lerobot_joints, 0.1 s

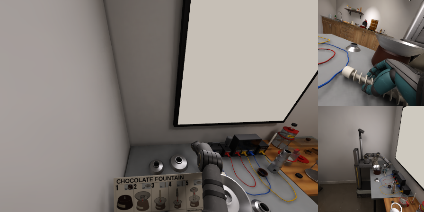R joints 18 71 3 62 142 -88 8, 425 -251 25, -9 -50 -86, -99 0 11, 22, tips 12 22 104, 18 56 105, 4 56 105. Torso joints 584. Base. Camera 31 153 784, 88 -5 -47, -6 -100 0
{"j1.pos": 18.2, "j2.pos": 71.5, "j3.pos": 2.6, "j4.pos": 61.7, "j5.pos": 142.2, "j6.pos": -88.5, "j7.pos": 7.8, "grip.pos": 27, "thumb_x.pos": 12.4, "thumb_y.pos": 21.9, "thumb_z.pos": 104.3, "index_x.pos": 18.1, "index_y.pos": 56.0, "index_z.pos": 105.2, "middle_x.pos": 3.5, "middle_y.pos": 56.2, "middle_z.pos": 105.2, "t1.pos": 583.7, "forward.pos": 0.0, "left.pos": 0.0, "turn_left.pos": 0.0}

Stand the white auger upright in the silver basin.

{"j1.pos": 20.7, "j2.pos": 68.2, "j3.pos": 2.2, "j4.pos": 59.7, "j5.pos": 140.6, "j6.pos": -91.7, "j7.pos": 0.3, "grip.pos": 9, "thumb_x.pos": 13.6, "thumb_y.pos": 37.0, "thumb_z.pos": 99.7, "index_x.pos": 17.5, "index_y.pos": 45.4, "index_z.pos": 102.2, "middle_x.pos": 3.7, "middle_y.pos": 50.5, "middle_z.pos": 103.2, "t1.pos": 583.8, "forward.pos": 0.1, "left.pos": 0.1, "turn_left.pos": 0.0}
